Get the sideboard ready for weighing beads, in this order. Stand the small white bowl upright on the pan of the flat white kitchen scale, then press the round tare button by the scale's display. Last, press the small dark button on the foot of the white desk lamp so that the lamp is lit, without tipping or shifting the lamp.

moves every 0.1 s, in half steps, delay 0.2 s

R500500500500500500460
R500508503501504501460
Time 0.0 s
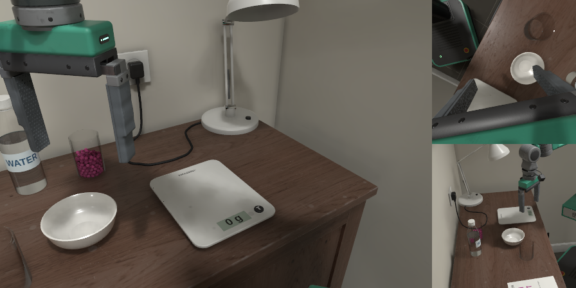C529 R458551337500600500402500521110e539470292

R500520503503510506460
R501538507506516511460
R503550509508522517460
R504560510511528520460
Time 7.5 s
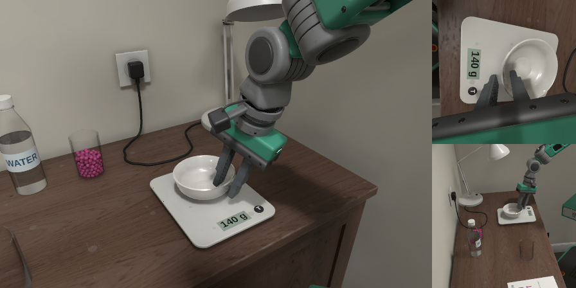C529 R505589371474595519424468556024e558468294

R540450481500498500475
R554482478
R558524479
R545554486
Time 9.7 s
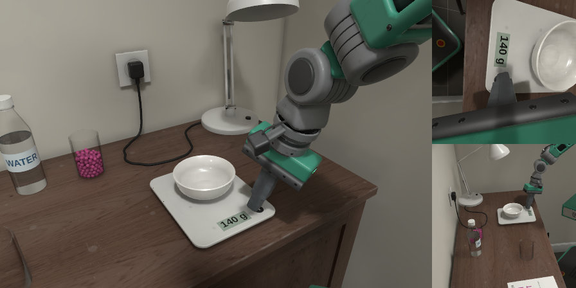C529 R517596366474595518423469556000e562468292

hold
hold
hold
hold
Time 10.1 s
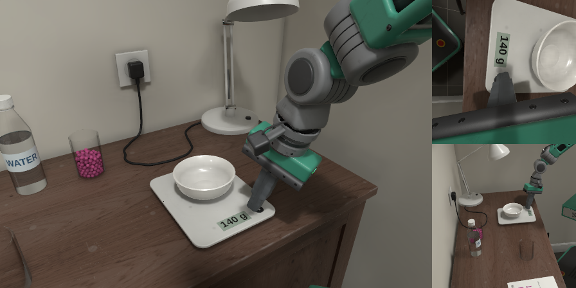C529 R517596366475595518423469556000e562468292

hold
R507484516501502501500
R515470533504502504500
R526462567507502507500
R534466589506504509500
R537474606507504510500
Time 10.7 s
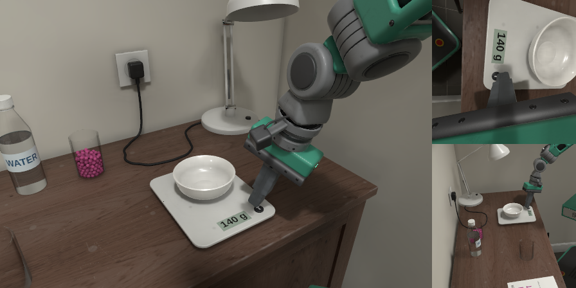C529 R518593369474594519424467556000e562468291

R536482613507504510500
R534488615510504510500
R530490619510506510500
R526492618510506510500
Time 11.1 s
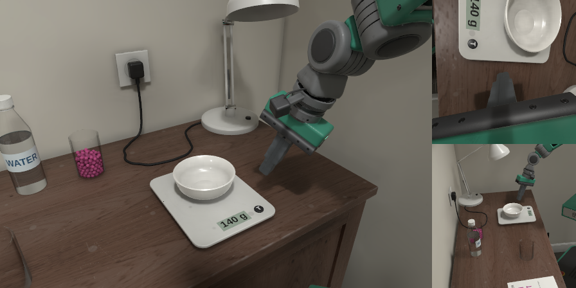C529 R525588387468592524427460556000e564469300

R520492618510504510500
R514494620510504510500
R512496623510506510500
R506498623510506510500
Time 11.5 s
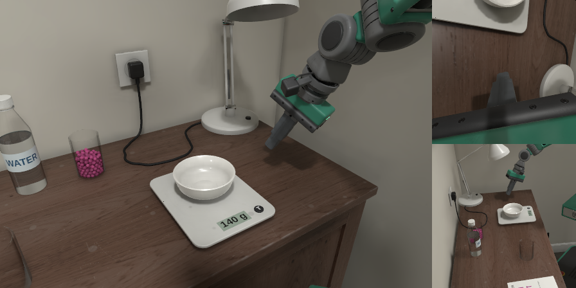C529 R531586412463588530432452556000e566477317

R500500620510504510500
R493500622508504509500
R486504620507504507500
R478508617
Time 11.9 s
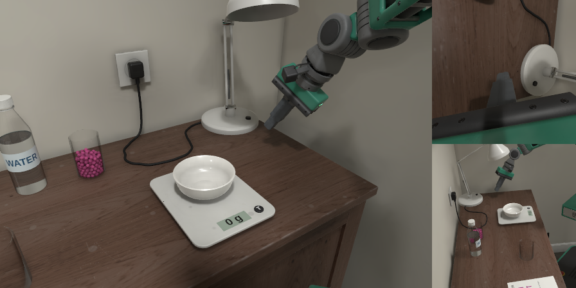C529 R532586435459584536437445555000e568489332

R471512610
R464514594
R462518576
R466518551
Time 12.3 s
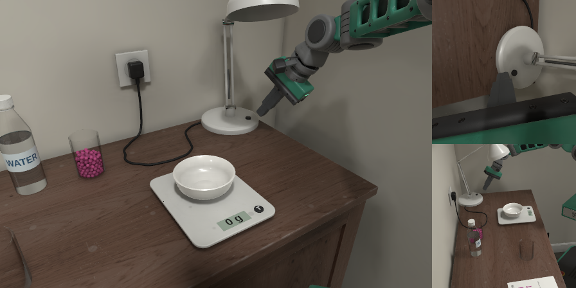C529 R528588457457582537439443555000e567508347

R473514532
R486508517
hold
R499500501
